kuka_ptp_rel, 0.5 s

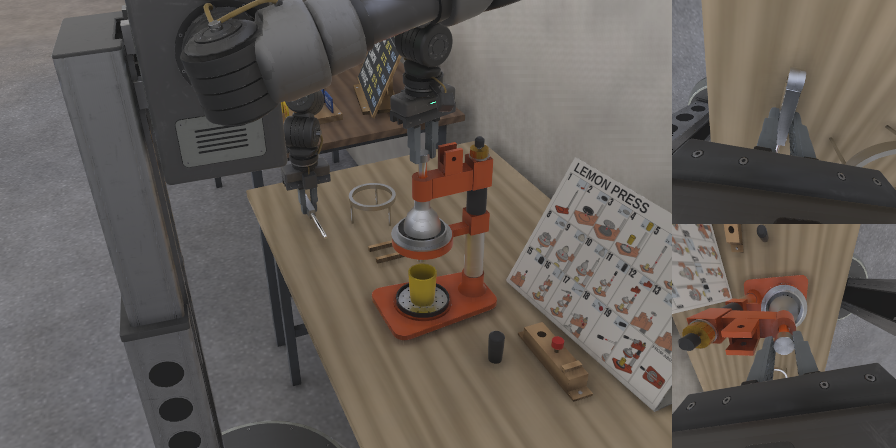R joints 102 -5 -109 108 -67 6 92, 404 15 367, 0 0 -100, -94 -34 1, 25. L joints 48 60 -119 103 -26 -32 34, 246 418 46, 0 0 -100, 100 9 0, 15. Torso joints 905. Base. Camera 24 -1080 973, 16 82 -54, 97 -23 -6

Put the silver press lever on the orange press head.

R: PTP_REL {A1 -1.53, A2 -0.36, A3 -1.01, A4 -1.04, A5 0.37, A6 -1.27, A7 -0.77}
R: GRIP(0.0)
L: PTP_REL {A1 0.04, A2 -0.07, A3 0.02, A4 -0.16, A5 -0.10, A6 0.17, A7 0.03}
L: GRIP(0.0)
